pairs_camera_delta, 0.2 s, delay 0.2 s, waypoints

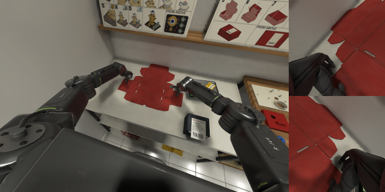R 249 -27 784, -2 65 76, 24 -73 64, 28, tips 13 12 91, 13 67 91, 5 37 62, -8 34 56, -18 33 50. L -126 -131 857, -4 65 76, -40 69 -60, 28, tips 13 -11 91, 13 -68 91, 5 -37 63, -8 -34 55, -18 -33 50. Base. Head 18 55. Camera 1418, 0 -57 -82

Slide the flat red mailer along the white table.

R: position x=+0 y=+3 z=+3 rotation rx=+0.6 ry=+0.3 rz=+0.2 grip=+1 thumb thumb_x=+0 thumb_y=+0 thumb_z=+0 index index_x=+0 index_y=+0 index_z=+1 middle middle_x=+0 middle_y=+0 middle_z=+1 ring ring_x=+0 ring_y=+0 ring_z=+0 little little_x=+1 little_y=+0 little_z=+0 | L: position x=+0 y=+2 z=+3 rotation rx=+0.3 ry=-0.1 rz=+0.1 grip=+1 thumb thumb_x=+0 thumb_y=+0 thumb_z=+0 index index_x=+0 index_y=+0 index_z=+0 middle middle_x=+0 middle_y=+0 middle_z=+0 ring ring_x=+0 ring_y=+0 ring_z=+0 little little_x=+0 little_y=+0 little_z=+0 | base forward=+0 left=+0 turn_left=+0.0 | head pan=-0.8 tilt=+0.0
